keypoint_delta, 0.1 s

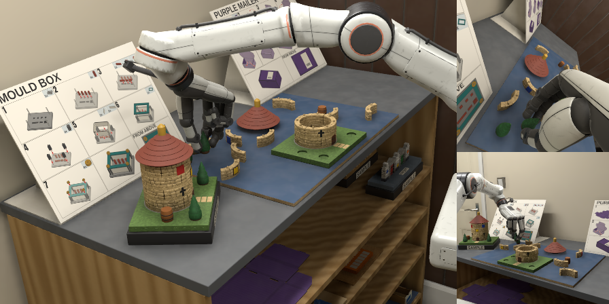R -99 640 1413, -1 100 0, 64 0 76, 16, tips 21 46 177, 34 83 178, 9 85 178, -14 57 87, -30 57 78. Base. Camera 708, -3 43 90, 100 6 0

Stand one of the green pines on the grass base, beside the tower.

R539473509510501512490500490t501511497i499495499m500496498r500501497l500501498 B500500500
